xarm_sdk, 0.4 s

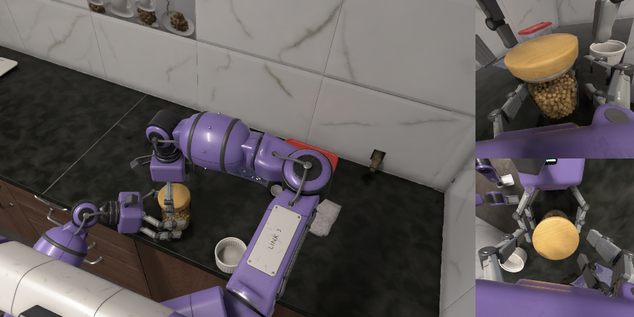R 538 -240 133, 0 0 -100, 94 -34 0, 114. L 537 -244 57, -9 -95 -29, -100 9 0, 112. Camera -83 -146 942, 63 -28 -73, -36 -93 5
right.set_servo_cartesian([538.5, -240.3, 133.3, -179.9, 0.2, 69.9])
right.set_gripper_position(756)
left.set_servo_cartesian([536.8, -243.5, 56.6, -179.7, -73.1, -95.7])
left.set_gripper_position(741)

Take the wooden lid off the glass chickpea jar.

right.set_servo_cartesian([538.4, -240.3, 133.6, -179.9, 0.1, 69.9])
right.set_gripper_position(490)
left.set_servo_cartesian([536.9, -243.5, 56.4, -179.7, -73.1, -95.4])
left.set_gripper_position(475)
